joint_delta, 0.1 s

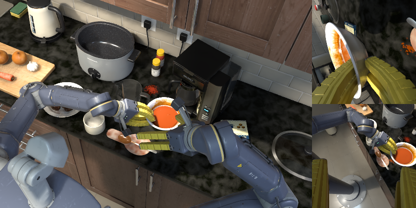R joints 92 48 -17 129 -93 118 2, 320 -194 523, 24 71 -66, 87 -46 -18, 110. L joints 65 26 -65 127 -161 85 -75, 553 -59 190, 51 -62 -59, -37 46 -81, 4. Camera -181 -391 1365, 55 24 -80, 45 -89 5

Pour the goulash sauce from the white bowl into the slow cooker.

R501500499500500501500500 L512555528526515514512496
